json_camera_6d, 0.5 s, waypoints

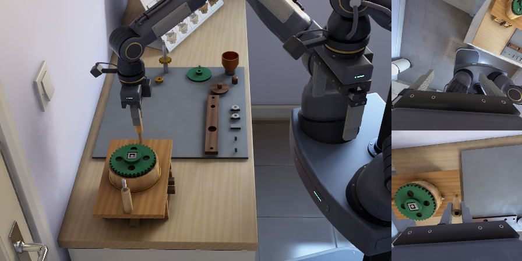R -153 -34 1425, 4 76 65, 5 -65 76, 19. L 232 -34 917, 4 76 65, -25 -62 74, 110. Base. Camera 1070, -4 -76 -65
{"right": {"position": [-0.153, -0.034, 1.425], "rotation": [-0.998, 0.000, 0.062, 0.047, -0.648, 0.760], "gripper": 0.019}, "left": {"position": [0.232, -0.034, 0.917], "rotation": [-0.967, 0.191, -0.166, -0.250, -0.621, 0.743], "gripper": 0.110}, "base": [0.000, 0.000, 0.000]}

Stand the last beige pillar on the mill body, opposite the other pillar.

{"right": {"position": [-0.151, -0.002, 1.451], "rotation": [-0.998, -0.002, 0.059, 0.046, -0.647, 0.761], "gripper": 0.000}, "left": {"position": [0.233, -0.034, 0.917], "rotation": [-0.967, 0.190, -0.167, -0.250, -0.621, 0.743], "gripper": 0.110}, "base": [0.000, 0.000, 0.000]}
